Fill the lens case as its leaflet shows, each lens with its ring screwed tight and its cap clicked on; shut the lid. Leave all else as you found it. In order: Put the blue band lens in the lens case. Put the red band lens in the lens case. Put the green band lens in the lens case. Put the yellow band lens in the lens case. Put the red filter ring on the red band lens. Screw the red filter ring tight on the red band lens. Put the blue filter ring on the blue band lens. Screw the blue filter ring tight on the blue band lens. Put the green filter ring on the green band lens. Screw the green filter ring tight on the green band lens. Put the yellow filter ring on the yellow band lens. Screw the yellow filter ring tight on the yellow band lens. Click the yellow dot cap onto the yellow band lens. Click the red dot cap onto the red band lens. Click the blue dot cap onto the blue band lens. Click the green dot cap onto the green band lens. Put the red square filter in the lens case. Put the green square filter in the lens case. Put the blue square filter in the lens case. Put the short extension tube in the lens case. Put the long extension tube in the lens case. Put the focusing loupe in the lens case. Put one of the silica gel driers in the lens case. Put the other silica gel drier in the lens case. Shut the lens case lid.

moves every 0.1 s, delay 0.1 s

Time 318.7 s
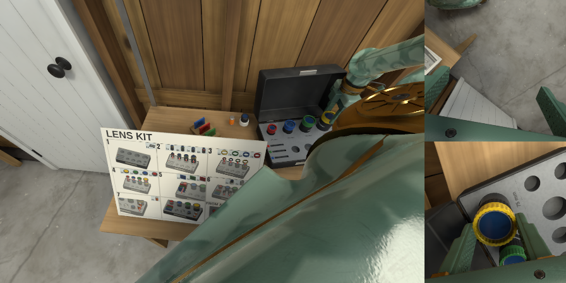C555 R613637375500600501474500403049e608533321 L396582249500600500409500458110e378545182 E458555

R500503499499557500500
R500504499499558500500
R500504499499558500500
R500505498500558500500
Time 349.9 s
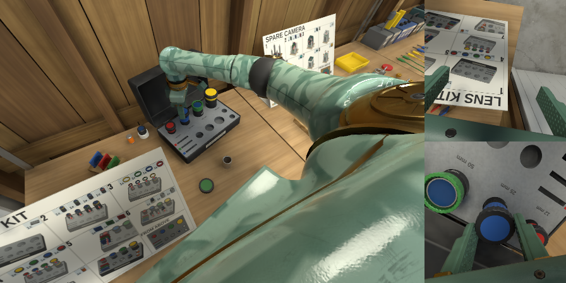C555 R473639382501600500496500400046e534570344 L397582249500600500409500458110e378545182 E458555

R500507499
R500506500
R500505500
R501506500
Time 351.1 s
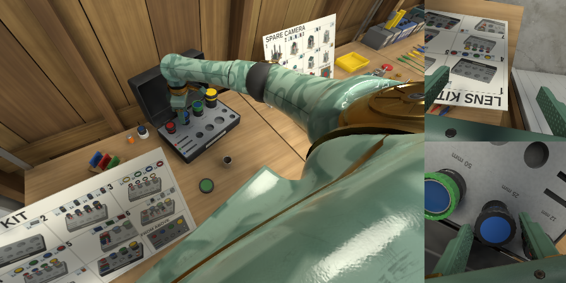C555 R473643382500600500497500400058e533571343 L397582249500600500409500458110e378544182 E458555

R501486498
R502475495500500500512
R509468481500500498500
R516467464500500497507e532485510
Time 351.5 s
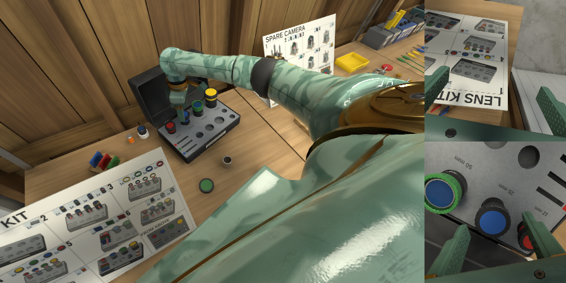C555 R475634378501600500497500400070e538568346 L397582249500600500409500458110e378545182 E458555

R523478449500501497500
R526492441499501497500
R527503438498501498500
R526508438
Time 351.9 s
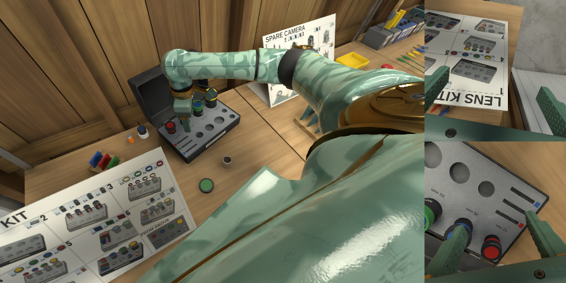C555 R484629356504600501495501400073e553565347 L397582249500600500409500458110e378544182 E458555

R525511438
R525513438499501500500
R524518439
R522523443499500501500
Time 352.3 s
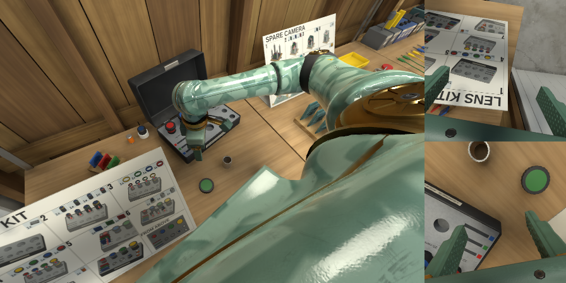C555 R494634331504600501494501400073e562568344 L397582249500600500409500458110e378544182 E458555

R516530453499498503500
R511534466499497503500
R506530480499498502500
R502522492
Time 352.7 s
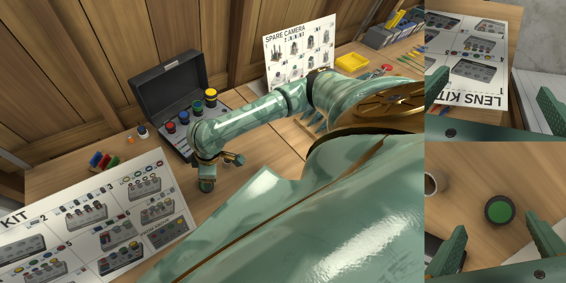C555 R499647316501600500497500400073e565576340 L397582249500600500409500458110e378544182 E458555

R501511498
hold
hold
hold
R495508501
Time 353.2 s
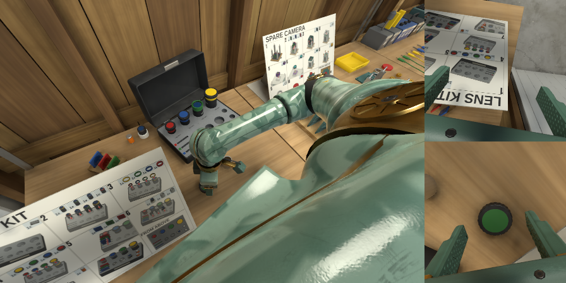C555 R499650316500600500497500400073e565577339 L397582249500600500409500458110e378544182 E458555

R491516502
R492520501
R495519501
R498515501
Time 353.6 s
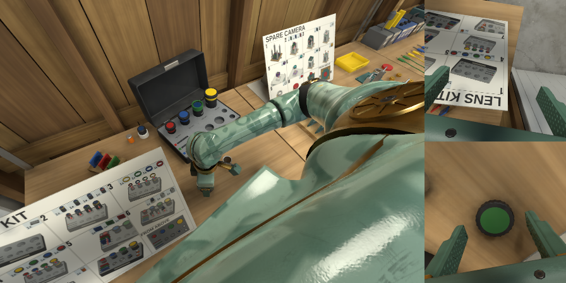C555 R496657316500600500497500400073e562581337 L397582249500600500409500458110e378544182 E458555

R500510500
R500506500
R500504500
hold
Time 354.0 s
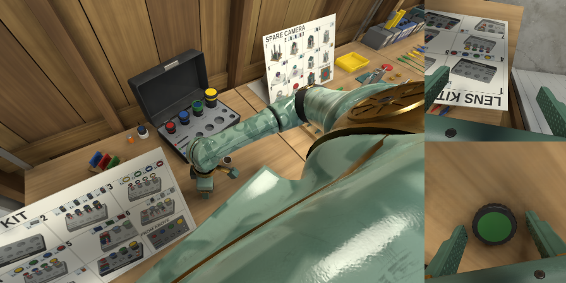C555 R496661317500600500497500400073e561582336 L397582249500600500409500458110e378544182 E458555

hold
R500499500500500500460
R500499500500500500460
R500500500500500500460
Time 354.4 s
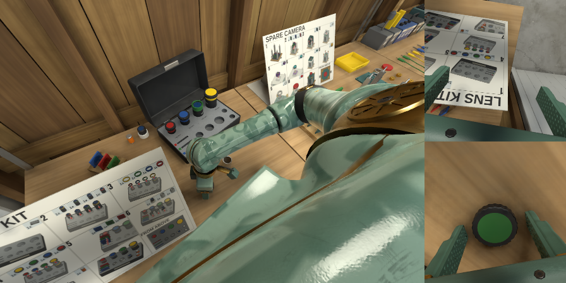C555 R496661317500600500497500400052e561582336 L397582249500600500409500458110e378544182 E458555

R500500500500500500490
R500500500500500500490
R500500500500500500490
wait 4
R500487502
R500476507
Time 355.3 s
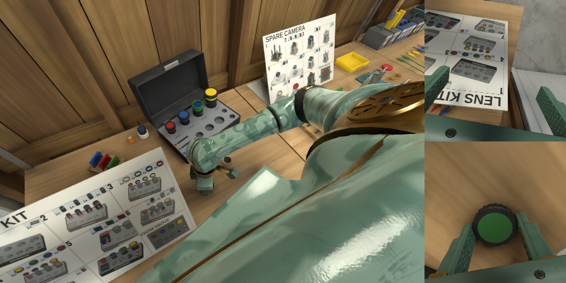C555 R496659317500600500497500400052e562582337 L397582249500600500409500458110e378544182 E458555

R497472527
R494475548
R493477557
R493478557
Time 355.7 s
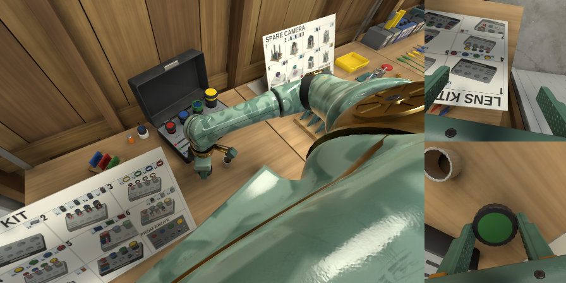C555 R494648333500600500497500400052e563574341 L397582249500600500409500458110e378544182 E458555

R493478558
R493477561501500500500
R493477562
R492476564
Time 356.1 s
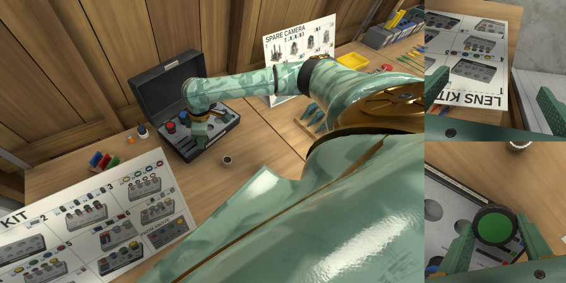C555 R491639358500600499497499400052e560568345 L397582249500600500409500458110e378544182 E458555

R492475564
R492476563
R493478558
R493482551
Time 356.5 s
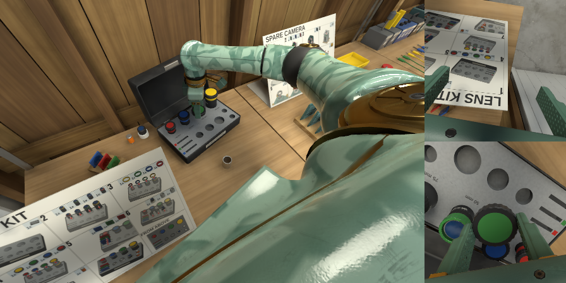C555 R488629384500600499497499400052e550563348 L397582249500600500409500458110e378544182 E458555

R496494534
R498505518
R500508506
R500504501
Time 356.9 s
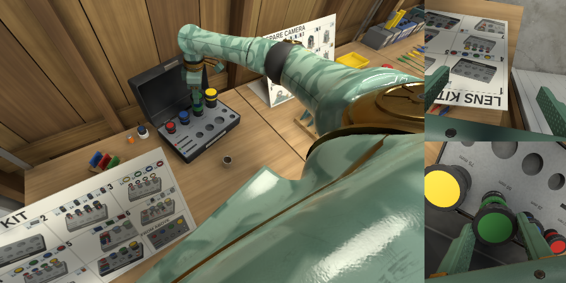C555 R487629394500600500497499400052e542563348 L397582249500600500409500458110e378544182 E458555

hold
hold
R500509500
R499518500
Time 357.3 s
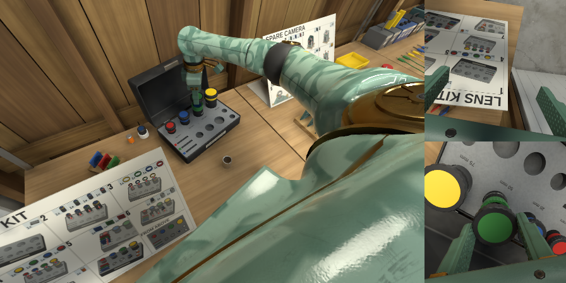C555 R487631394500600500497500400052e541564348 L397582249500600500409500458110e378544182 E458555

R499518500
R500512500
R500508499
R500507499
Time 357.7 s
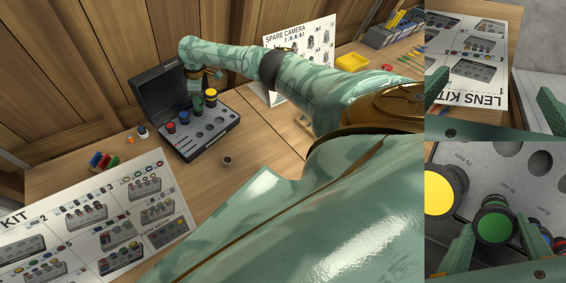C555 R486637394500600500497500400052e539566347 L397582249500600500409500458110e378544182 E458555

R500506500
R500506500
R500506500
R501507500
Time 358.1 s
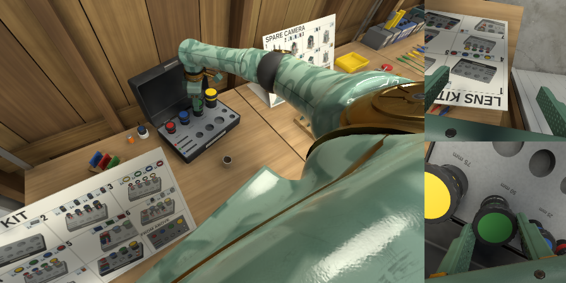C555 R486638394500600500497500400052e538567347 L396582249500600500409500458110e378545182 E458555

R501508500
hold
hold
R500504500500500500515
R500501500500500500512
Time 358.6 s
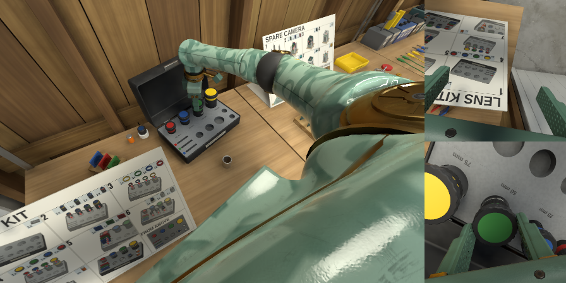C555 R486639394500600500497500400057e538567347 L397582249500600500409500458110e378545182 E458555

hold
R500495499
R500486497500498500500
R498477493500495500487
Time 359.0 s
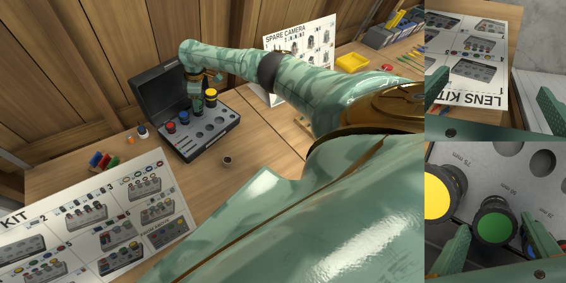C555 R486637394500600500498500400064e539567347 L397582249500600500409500458110e378544182 E458555

R493478478500482500500
R488485460500468500487
R484490448500458500500
R483491445499454499490
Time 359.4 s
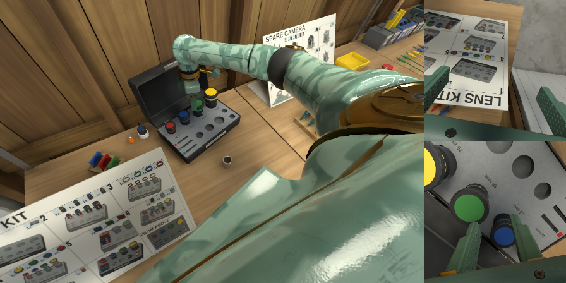C555 R481630380500600501537501407038e546566347 L397582249500600500409500458110e378544182 E458555

R483492447499457499500
R485493454499462500496
R489495466499472500500
R494497477499482500500
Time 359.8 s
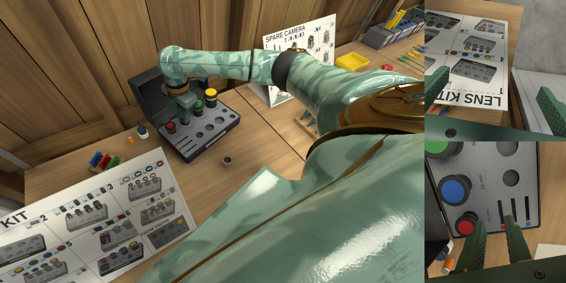C555 R475627361500600501579501439024e546567347 L397582249500600500409500458110e378544182 E458555

R497499488499491500500
R499500496
hold
hold
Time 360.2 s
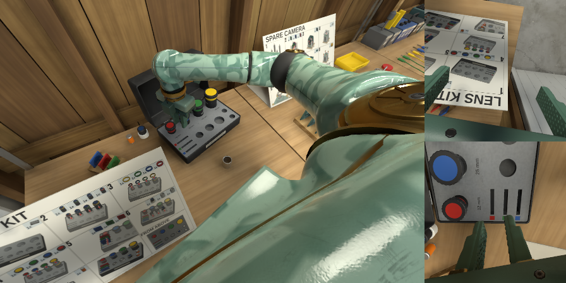C555 R474627358500600500584500445024e546567347 L397582249500600500409500458110e378544182 E458555

B500500501
B502505510
B504512526
B507520543
B509526556
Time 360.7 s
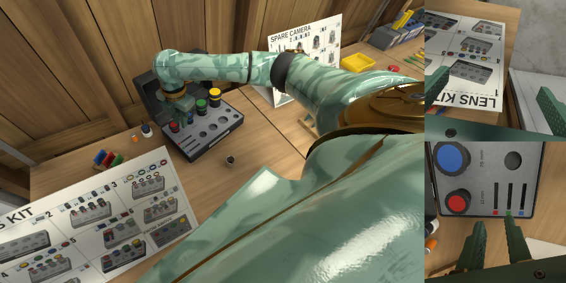C555 R474627358499600499584500445024e541567346 L396582249499600500409499458110e377544178 E458555

B510530563
B510530565
B509528560
B507522547
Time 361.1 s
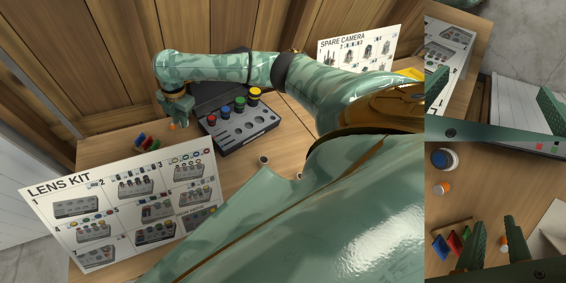C555 R474627359500600500584500445024e543567347 L397582249500600500409500458110e378544179 E458555

B505514530
B502506513
hold
hold
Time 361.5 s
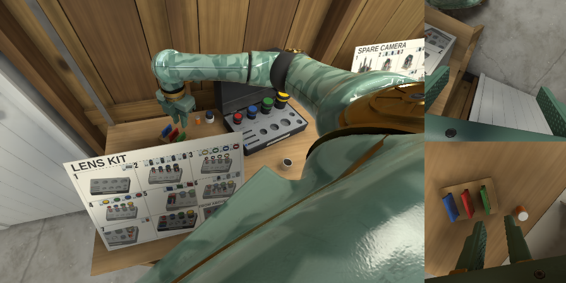C555 R475627359500600500584500445024e546567347 L397582249500600500409500458110e379544182 E458555

hold
hold
hold
hold
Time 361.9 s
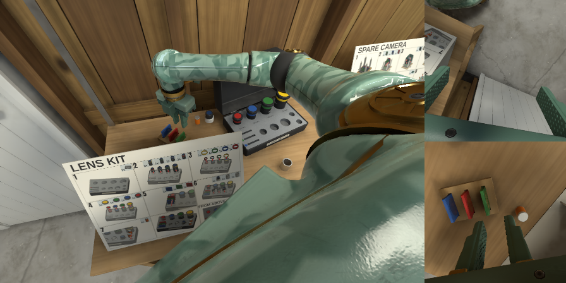C555 R474627359500600500584500445024e546567347 L397582249500600500409500458110e378544182 E458555

hold
hold
R491506508
R483513517
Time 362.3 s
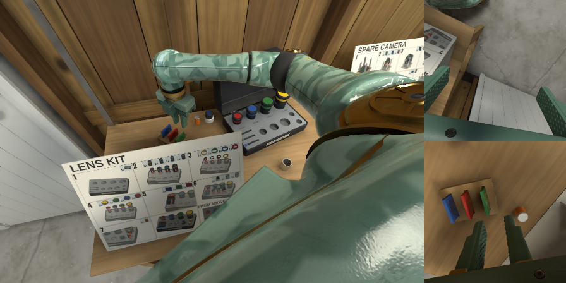C555 R474627359500600500584500445024e544568347 L397582249500600500409500458110e378544182 E458555

R477519523
R477523524501499500500
R485522516
R494517506
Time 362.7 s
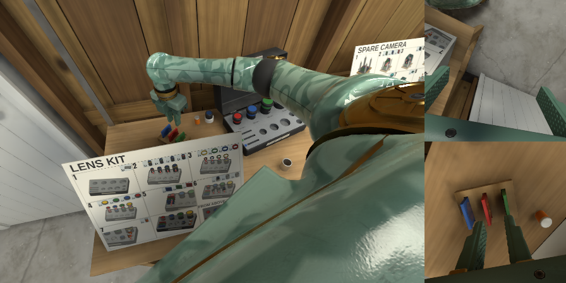C555 R465635368501600499584499446024e532571344 L397582249500600500409500458110e378544182 E458555

R499509502
hold
R500500500
hold
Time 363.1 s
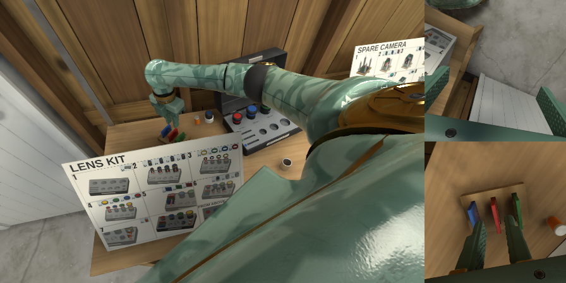C555 R465639369500600500584500446024e531572343 L397582249500600500409500458110e378544182 E458555

R500501499
R498509496500501500500
R496518492
R496523493500501500500
R497524495
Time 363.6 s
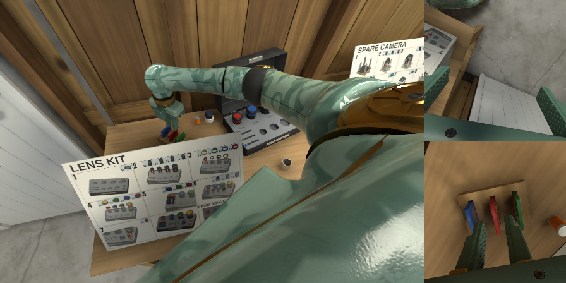C555 R463644367500600500584500445024e529575341 L397582249500600500409500458110e378544182 E458555

R499520498
R500513499
R501507500
hold
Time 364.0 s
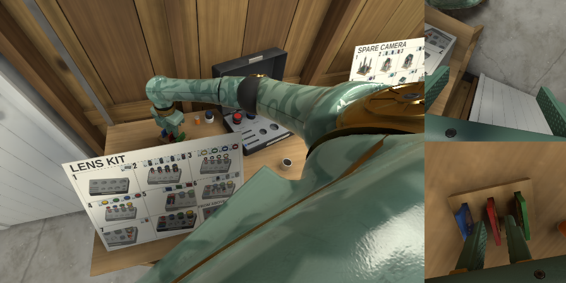C555 R463651366500600500583500445024e528578339 L397582249500600500409500458110e378544182 E458555

hold
R500499500500500500476
hold
hold
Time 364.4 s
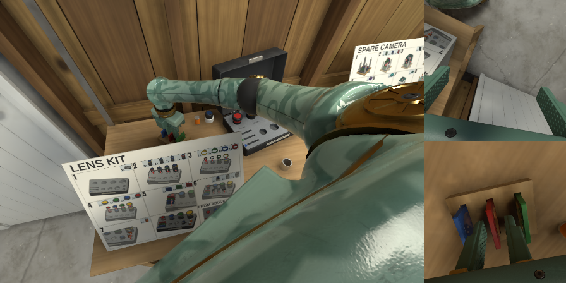C555 R463652366500600500583500445005e527578339 L397582249500600500409500458110e378544182 E458555

hold
hold
hold
R501486500
R504473500500501500500
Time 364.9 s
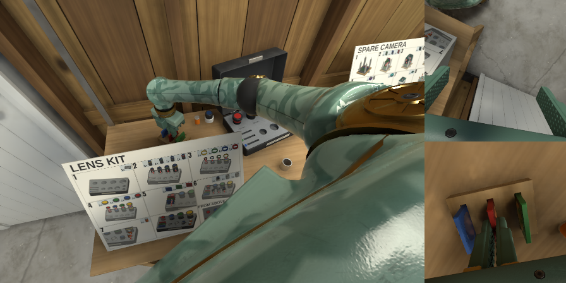C555 R463651366500600500583500445005e528577339 L397582249500600500409500458110e378544182 E458555

R515463500500505500500
R528461500499508500500
R543465501499509500500
R555473501499509500500
